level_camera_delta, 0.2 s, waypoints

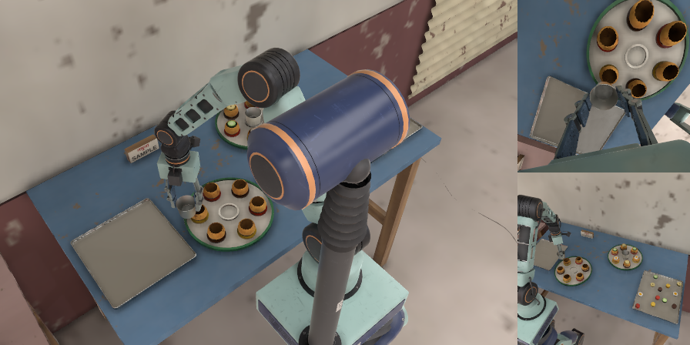R -218 1110 881, -1 100 0, 99 1 -17, 56. Base. Camera 1217, -1 75 67, 100 1 0

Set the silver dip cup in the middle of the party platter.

R548501516500500499499 B500500500
